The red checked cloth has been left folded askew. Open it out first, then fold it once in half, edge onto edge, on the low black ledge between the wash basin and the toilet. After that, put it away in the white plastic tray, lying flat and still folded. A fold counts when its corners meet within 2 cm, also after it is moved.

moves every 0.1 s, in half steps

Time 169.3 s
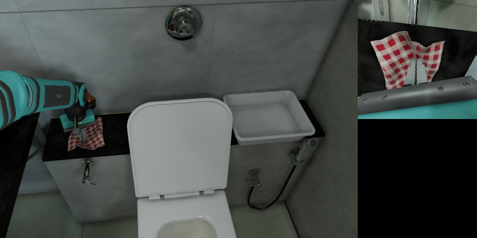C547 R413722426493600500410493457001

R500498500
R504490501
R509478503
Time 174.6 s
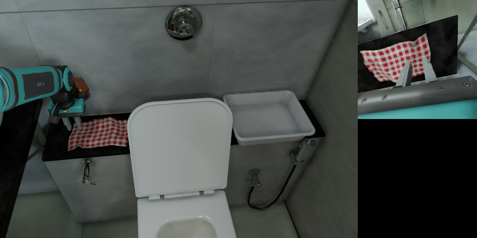C547 R409706425500600503400500491025

R443574527
R459558521504504501500
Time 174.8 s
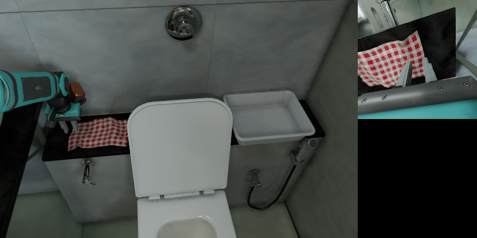C547 R404713428500600504400500493025

R474548512
R485540506
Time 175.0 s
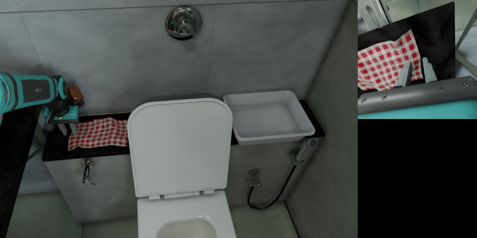C547 R402716429500600505400500494025

R494538501
R498532500
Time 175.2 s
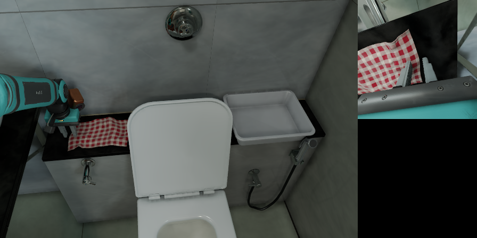C547 R402721429500600505400500494025

R500520498
hold
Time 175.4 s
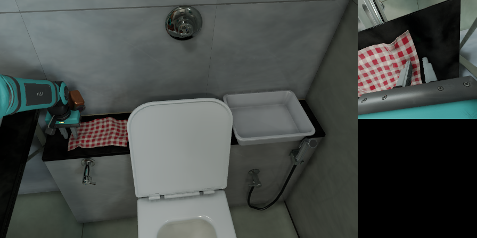C547 R402722429500600505400500494025

hold
hold
R500502498500500500492
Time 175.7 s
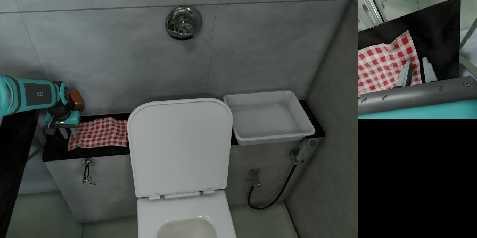C547 R402722429500600505400500494025

hold
R498502498500500500492
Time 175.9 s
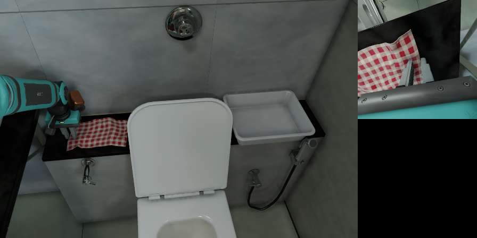C547 R402722429500600505400500494017

hold
R498502498500500500497
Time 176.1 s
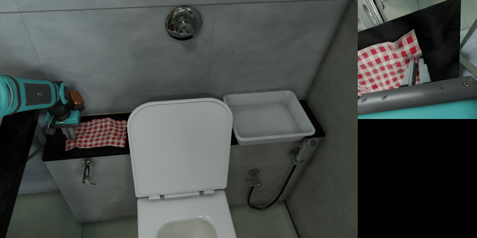C547 R402722429500600505400500494009

hold
R500502498502500500497
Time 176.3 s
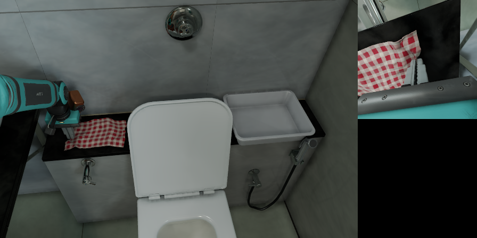C547 R402722429500600505400500494003

hold
hold
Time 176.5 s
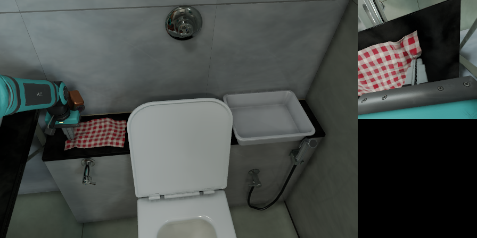C547 R402722429500600505400501494002

hold
R500496498
R502482498
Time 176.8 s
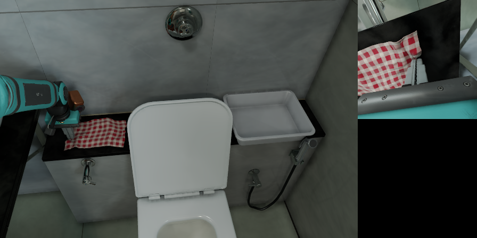C547 R402722429500600506400501494002

R502460500
R504434499
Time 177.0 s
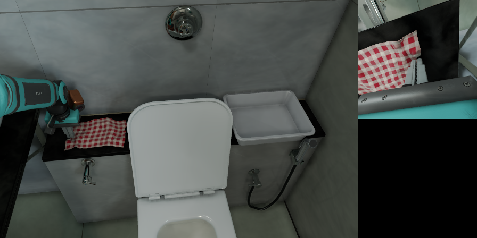C547 R402720429500600506400501494002

R506418499
R510412498
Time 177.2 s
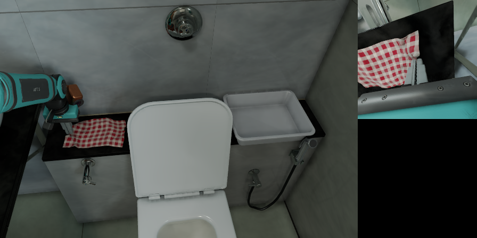C547 R402713429500600506400501494002

R524420500
R543434504
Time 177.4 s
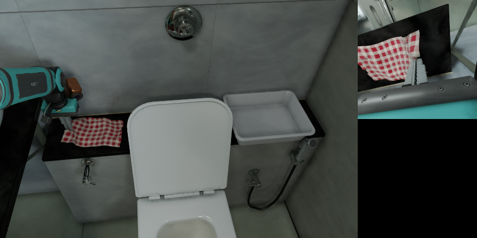C547 R404706430500600506400501494002

R563454504
R576470507
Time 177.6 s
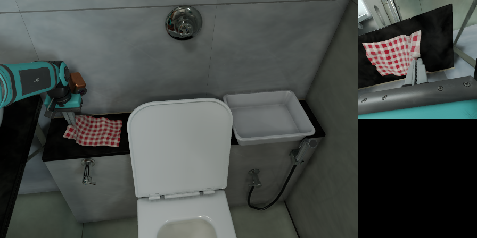C547 R409701430500600506400500494002

R576480507
R570486506500500500500
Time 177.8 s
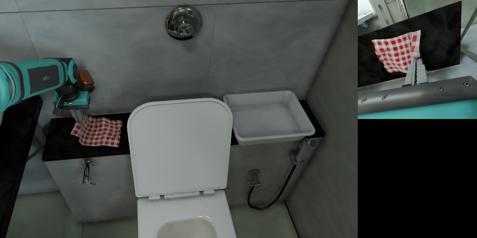C547 R416700431500600506400500494002

R551490502
R528494500
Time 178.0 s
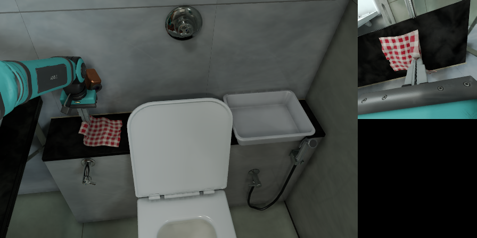C547 R421699431500600505400500494002

R510496498
hold
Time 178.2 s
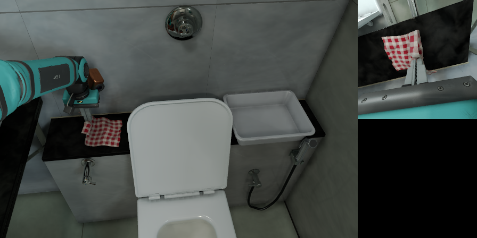C547 R423699431500600505400500494002

hold
R518512501500502500500
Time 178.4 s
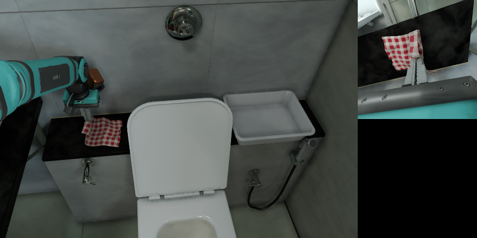C547 R423699431500600505400500494002

R539526502500504500500
R557544505500506500500
